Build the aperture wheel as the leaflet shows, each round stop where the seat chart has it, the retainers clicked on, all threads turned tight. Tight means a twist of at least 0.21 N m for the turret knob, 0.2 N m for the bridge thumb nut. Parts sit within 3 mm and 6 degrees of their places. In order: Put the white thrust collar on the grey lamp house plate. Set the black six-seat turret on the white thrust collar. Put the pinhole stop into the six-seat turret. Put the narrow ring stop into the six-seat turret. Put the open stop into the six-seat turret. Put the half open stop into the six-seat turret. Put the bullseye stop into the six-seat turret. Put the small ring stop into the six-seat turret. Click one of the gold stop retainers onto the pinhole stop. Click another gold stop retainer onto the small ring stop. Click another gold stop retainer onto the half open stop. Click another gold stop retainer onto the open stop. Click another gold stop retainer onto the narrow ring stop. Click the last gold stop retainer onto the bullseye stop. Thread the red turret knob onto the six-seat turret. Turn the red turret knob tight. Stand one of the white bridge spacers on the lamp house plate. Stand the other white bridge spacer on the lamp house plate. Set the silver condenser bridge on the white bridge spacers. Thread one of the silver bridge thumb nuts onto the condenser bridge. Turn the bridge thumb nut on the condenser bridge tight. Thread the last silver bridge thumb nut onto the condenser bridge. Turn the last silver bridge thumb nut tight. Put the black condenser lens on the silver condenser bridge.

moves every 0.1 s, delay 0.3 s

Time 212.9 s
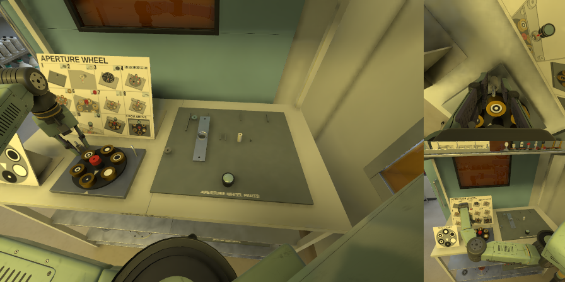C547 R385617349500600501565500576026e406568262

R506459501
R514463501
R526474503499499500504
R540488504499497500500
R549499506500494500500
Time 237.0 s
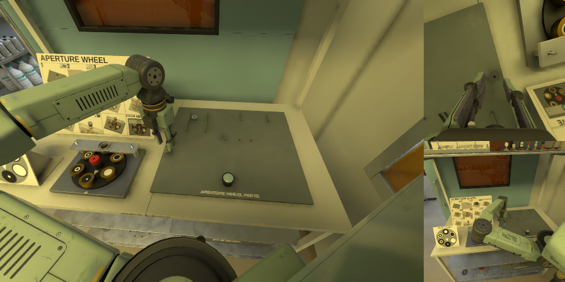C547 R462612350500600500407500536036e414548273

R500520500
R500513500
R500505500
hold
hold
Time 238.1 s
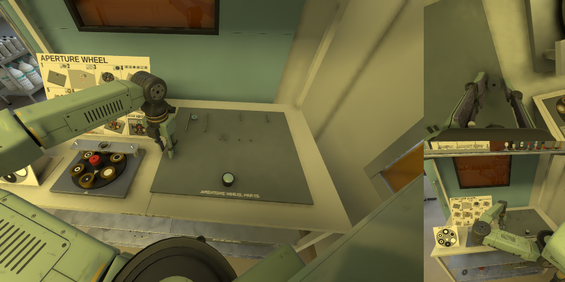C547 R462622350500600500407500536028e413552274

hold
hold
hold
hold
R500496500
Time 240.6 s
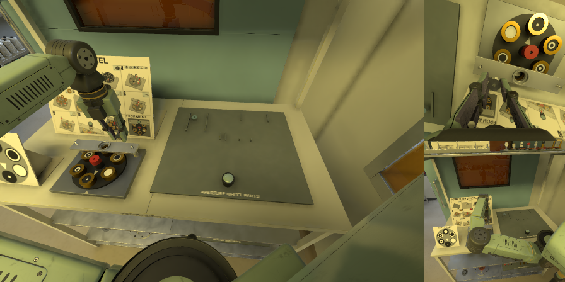C547 R422603350501600500403500477023e411549260

R469497500500482500500
R468498500500481501500
R468498500500481501500
R469498500500481500500
R471498500500482500500
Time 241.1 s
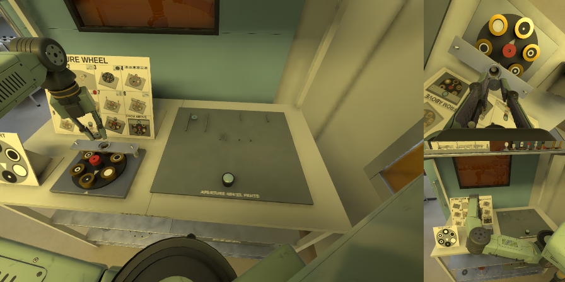C547 R404601349500600500417500444023e411549260

R474499500500482501500
R477500500500482501500
R482501500500483501500
R486503500500485501500
R491505500501489501500
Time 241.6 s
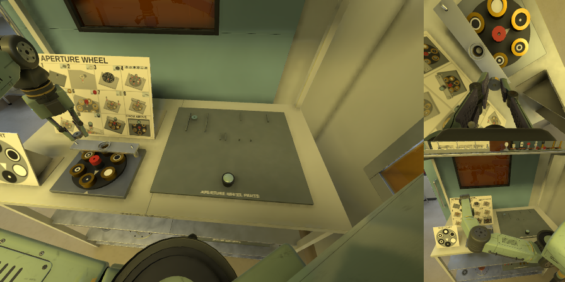C547 R389601349501600500441500419023e411549262

R495505500501494500500
R498504500500497500500
R499501500
R500500500
hold
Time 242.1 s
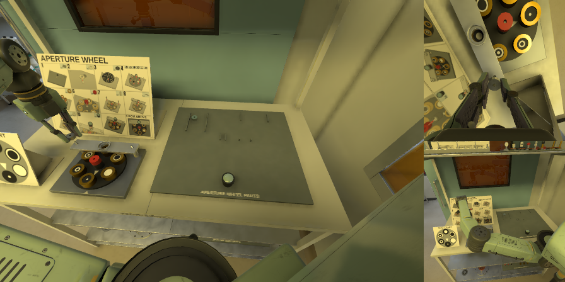C547 R385603349500600500456500410023e411550263

R500501500
R501506499
R501512498
R500513499
R500510500
R500506500
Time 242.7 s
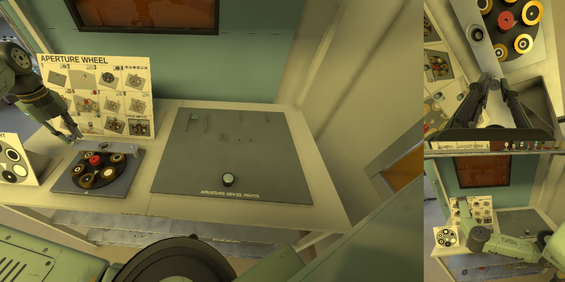C547 R385605349500600500456500410023e410551262

hold
R500501500
hold
R500501500500503500500
R500501500500521500500
R500501500500541500500
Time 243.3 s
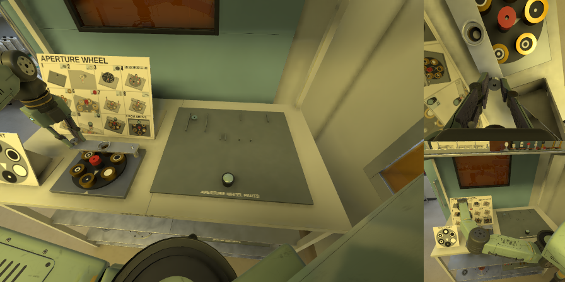C547 R385608349500600500456500410023e410552262

R500501500500550500500
R500501500500551500500
R500501500500552500500
R500501500500553500500
R500501500500551500500
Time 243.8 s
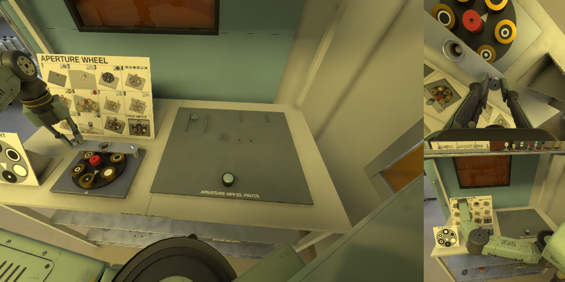C547 R385608349500600500409500458023e409555262

R500501500500551500500
R500501500500551500500
R501501500500551500500
R501501500500551500500
R501501500500552500500
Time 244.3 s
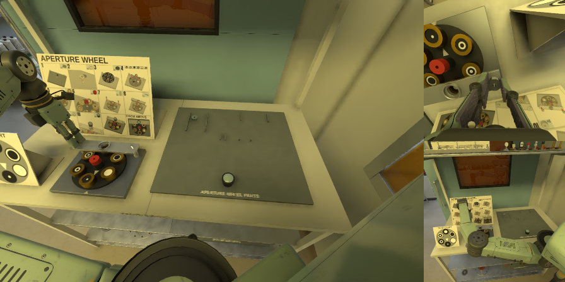C547 R385608349500600500414500551023e408558262

R501501500500552500500
R501502500500551500500
R501502500500552500500
R501502500500553500500
R501502499500551500500
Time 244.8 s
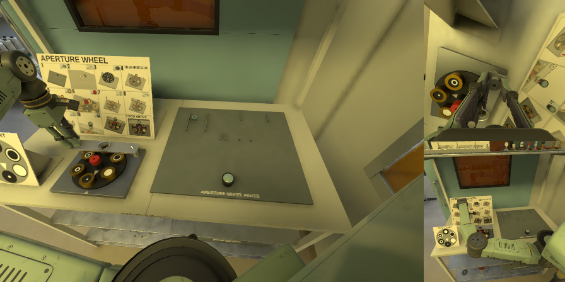C547 R385608349500600500492500600023e408561262

R501502499500551500500
R501502499500552500500
R501502499500549500500
R501502499500530500500
hold
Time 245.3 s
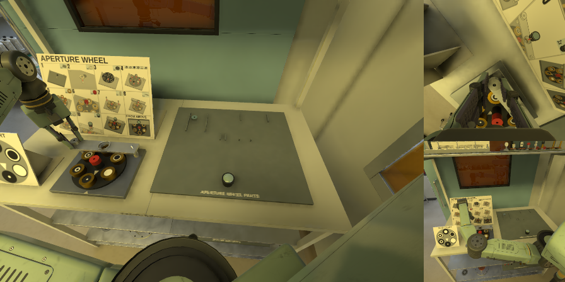C547 R385608349500600501578500563023e407563262

hold
hold
R501502499499500500510
hold
hold
hold
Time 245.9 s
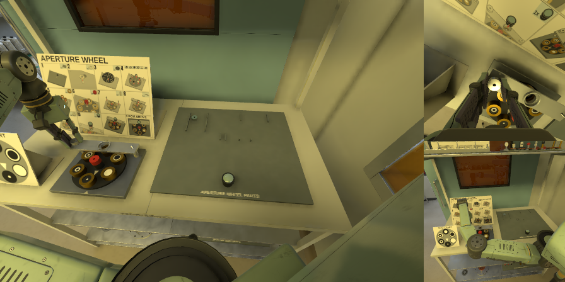C547 R385608349500600501592500540023e407563263

hold
hold
R500499500500488500500
R500499500500466500500
R500500500500450500500
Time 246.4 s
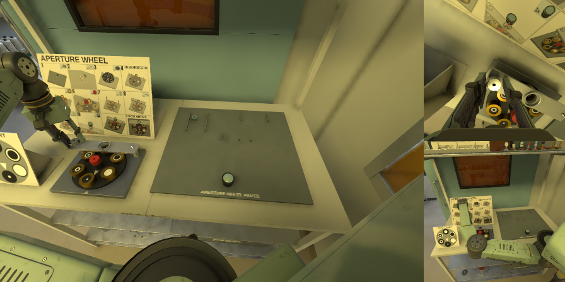C547 R385609349500600500592500540033e407564263

R500500500500445500500
R500500500500444500500
R499500500500444500500
R500500500500445500500
R500500500500445500500
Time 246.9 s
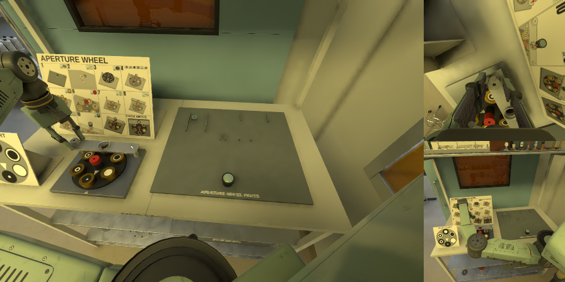C547 R385608349500600500530500596033e408562262

R500500500500445500500
R500500500500445500500
R500500500500445500500
R500500500500445500500
R500499500500444500500
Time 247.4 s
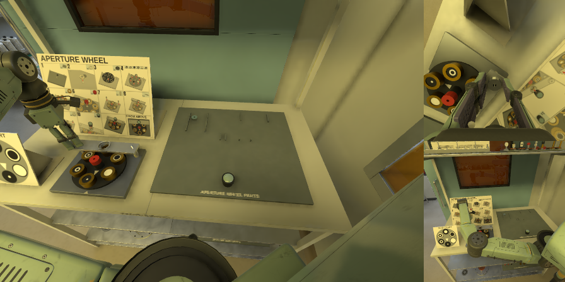C547 R385608349500600500433500574033e408559262

R500499500500444500500
R500500500500445500500
R500500500500444501500e501497499
R500500500500444500500
R500500500500445500500
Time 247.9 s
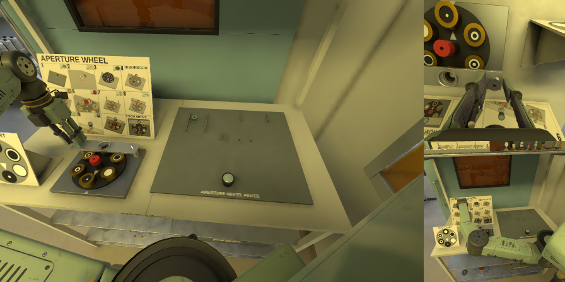C547 R385608349500600500402500481033e409555262

R500500500500446500500
R501500500500444500500
R500500500500457500500
R500500500500480500500
R500500500500495500500
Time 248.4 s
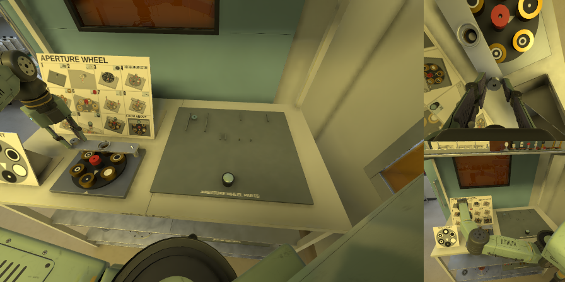C547 R385608349500600500467500405033e410552262

hold
R500500500500500500480
hold
hold
hold
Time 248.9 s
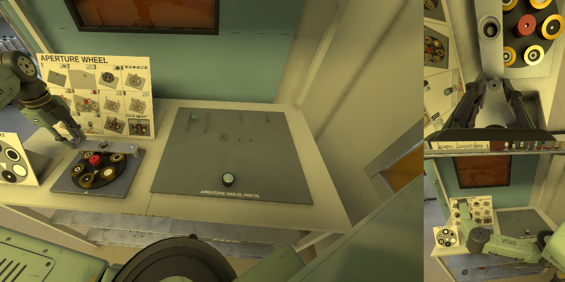C547 R385608349500600500485500401032e410551262

hold
hold
hold
hold
R500500500500512500500
